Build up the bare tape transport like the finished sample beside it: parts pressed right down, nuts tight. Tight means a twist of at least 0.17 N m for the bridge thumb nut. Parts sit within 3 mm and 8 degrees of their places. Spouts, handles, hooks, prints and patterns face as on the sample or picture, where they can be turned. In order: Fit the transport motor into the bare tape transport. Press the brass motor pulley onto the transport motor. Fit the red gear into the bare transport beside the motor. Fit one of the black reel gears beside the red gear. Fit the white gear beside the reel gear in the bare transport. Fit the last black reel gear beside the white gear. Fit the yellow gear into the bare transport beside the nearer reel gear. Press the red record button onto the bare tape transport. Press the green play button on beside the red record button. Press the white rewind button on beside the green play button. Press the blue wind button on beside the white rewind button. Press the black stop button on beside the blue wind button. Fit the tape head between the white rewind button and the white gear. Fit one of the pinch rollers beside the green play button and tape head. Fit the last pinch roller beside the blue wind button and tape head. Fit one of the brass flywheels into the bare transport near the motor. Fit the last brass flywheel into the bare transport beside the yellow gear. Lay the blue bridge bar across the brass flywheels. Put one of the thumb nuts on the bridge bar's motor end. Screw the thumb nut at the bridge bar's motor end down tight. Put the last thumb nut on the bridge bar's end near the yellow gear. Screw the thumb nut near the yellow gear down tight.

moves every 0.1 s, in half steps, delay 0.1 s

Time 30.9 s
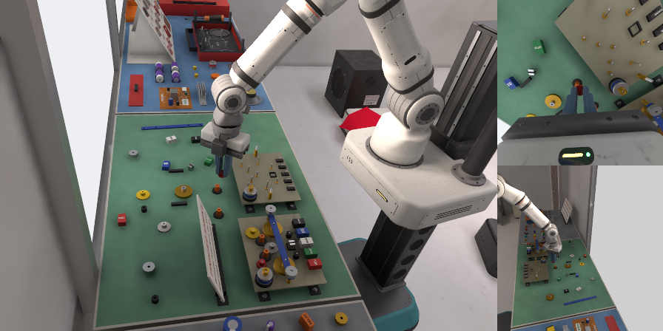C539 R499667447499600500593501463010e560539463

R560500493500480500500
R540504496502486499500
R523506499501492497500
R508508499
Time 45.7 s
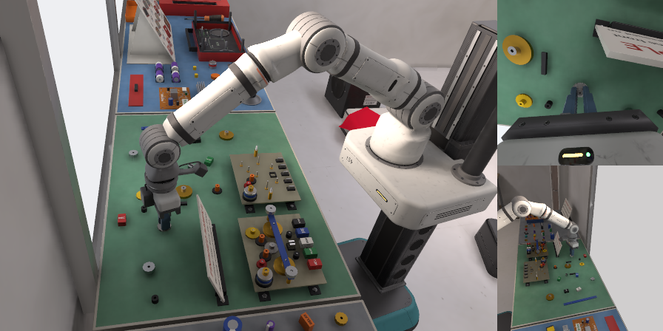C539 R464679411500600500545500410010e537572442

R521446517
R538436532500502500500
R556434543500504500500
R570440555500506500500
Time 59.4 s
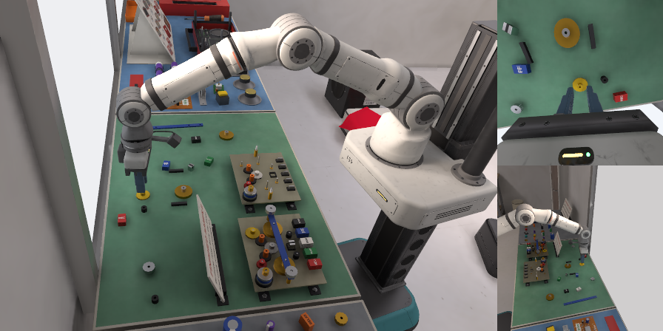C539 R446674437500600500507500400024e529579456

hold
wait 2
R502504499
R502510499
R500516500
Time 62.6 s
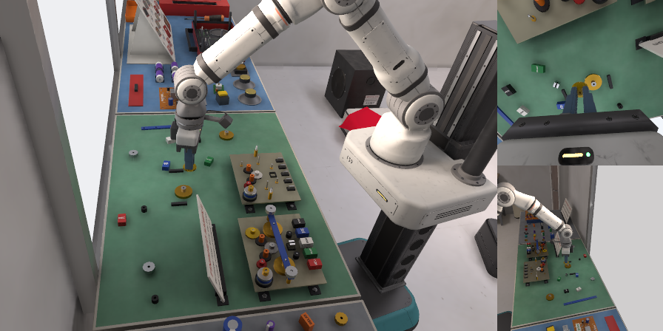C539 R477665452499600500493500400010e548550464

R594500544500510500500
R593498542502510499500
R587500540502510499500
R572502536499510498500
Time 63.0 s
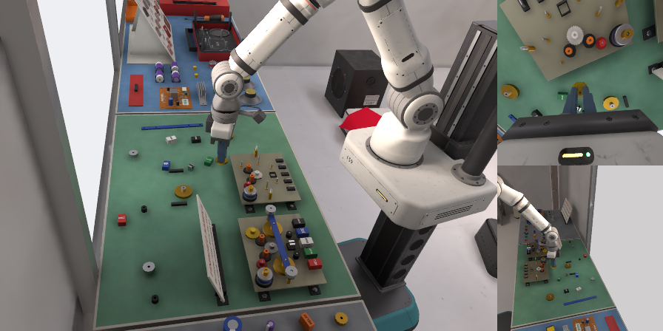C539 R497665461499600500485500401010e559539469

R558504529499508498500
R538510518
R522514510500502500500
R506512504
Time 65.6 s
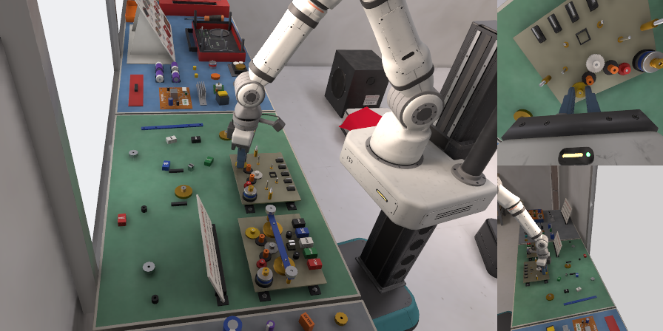C539 R509674467500600500480499402019e560538472

R500480500
R497470497
R490468491500498500522
R474474481502496499500
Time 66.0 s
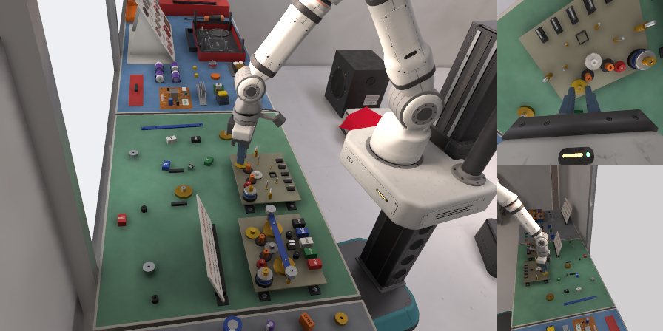C539 R508669467500600499480499402019e563536472

R458484468502492499500
R438494453500490500500
R425498443500488500500
R418500438500486500500
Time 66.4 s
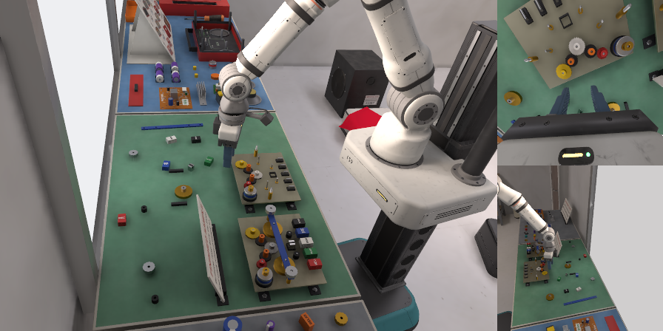C539 R498666458500600500487500401041e561538469

R413500435498486501500
R413502435498484501500
R413502435500484500500
R414506433500486500500
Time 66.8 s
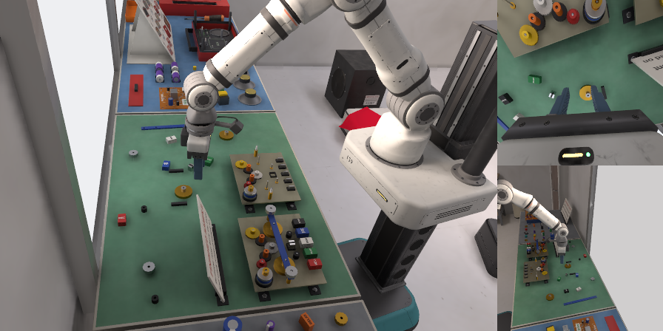C539 R481666446500600500497500400041e551547462

R414508433498486501500
R413512435499486503500
R413514435499486503500
R413516435500486500500
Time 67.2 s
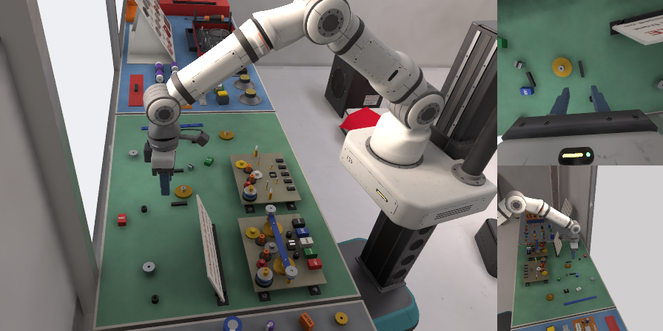C539 R462668431500600500508500400041e540562454

R414516437500486500500
R425516443499486503500
R439514455499490503500
R459512470499494503500
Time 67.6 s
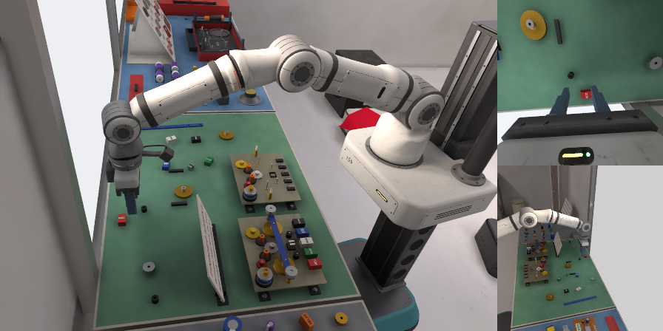C539 R443672417501600500519500402041e529587447

R475512483498496501500
R488504492
R495502498
R500500500
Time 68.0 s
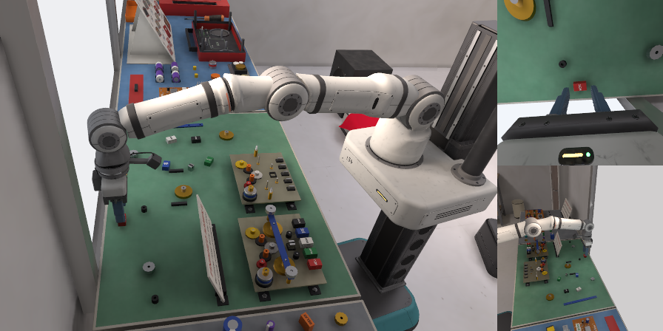C539 R439674413501600500522500402041e526603444

hold
hold
hold
hold
R500504500
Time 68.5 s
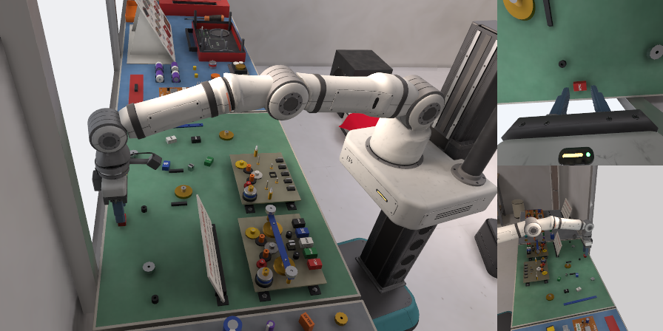C539 R439675413500600500522500402041e526603444

R500512500
R500518500
R500520500
R500520500
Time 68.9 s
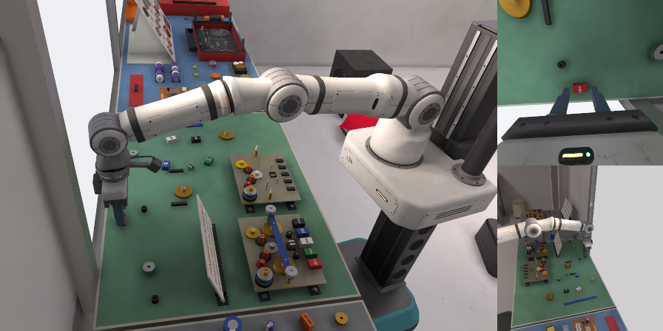C539 R439677413500600500521500402041e525604444

R500520500
R500514500
R501506502
R501502502
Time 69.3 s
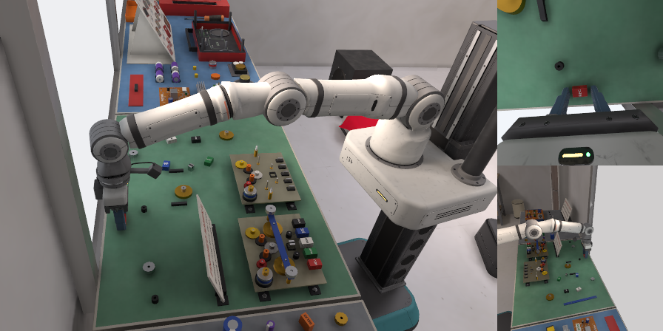C539 R439681413500600500522500402041e525607444

hold
R500500500500500500460
hold
hold
hold
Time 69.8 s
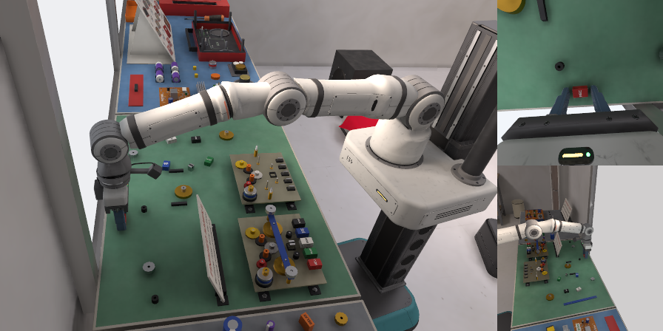C539 R439681413500600500521500402041e525607444

hold
hold
hold
hold
R504488500500498500500
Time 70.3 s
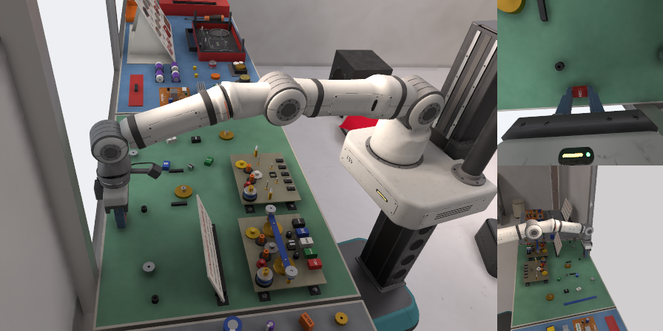C539 R439681413500600500521500402027e525607444

R512474501500494500500
R527456508501488502500
R548446514500480500500
R571438523500470500500
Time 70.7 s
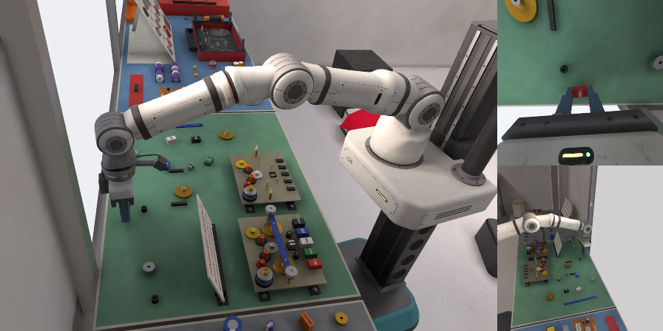C539 R443675414500600500528500404027e527596445

R589438529500464500500
R601444530499460498500
R606458532501458497500
R604476533501456497500
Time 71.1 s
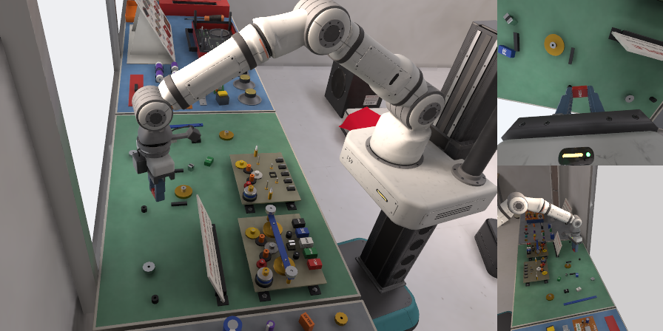C539 R462662420499600499553500415027e539566449

R604490533501456497500
R604500533501456497500
R604502533501456497500
R603500531499456498500
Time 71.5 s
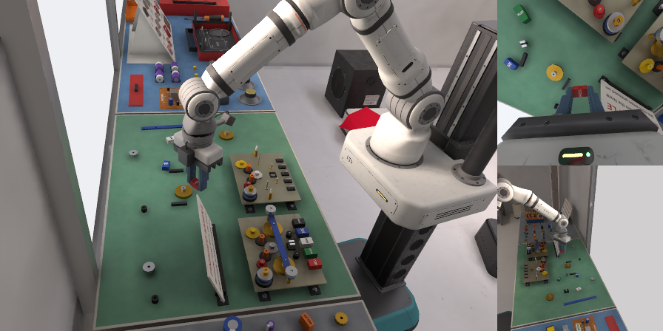C539 R484660428500600500578500438027e553547453

R603500531499456498500
R603500531500456500500
R603500531502456499500
R603502531501456497500
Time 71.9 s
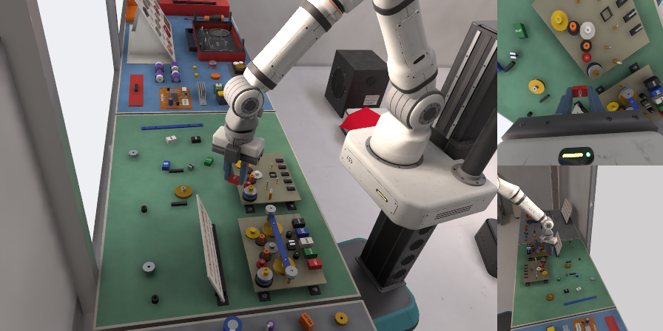C539 R507660435499600500594501467027e566536458

R603508531499458498500
R601516532499458498500
R596520530500458500500
R583524525500464500500
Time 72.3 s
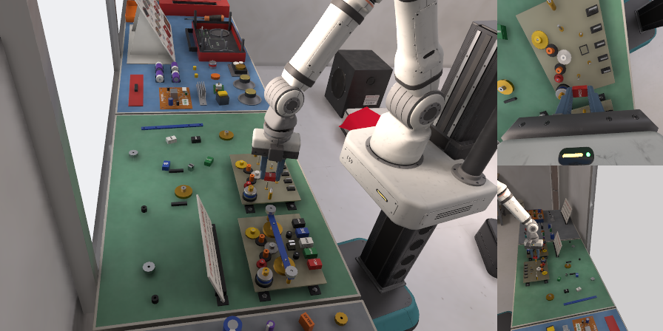C539 R529663442500600500600500499027e578529462

R568524521501472497500
R545524513501482497500
R525522507500490500500
R511518504
